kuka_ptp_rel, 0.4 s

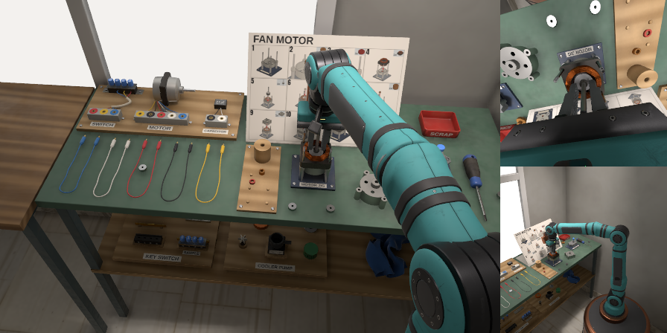R joints -39 1 102 0 77 15, 531 382 110, 0 0 -100, -41 91 0, 21. Camera -212 151 882, 58 33 -75, 49 -87 -1

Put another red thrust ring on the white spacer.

PTP_REL {A1 -0.95, A2 -0.36, A3 -8.80, A4 0.00, A5 9.18, A6 0.92}
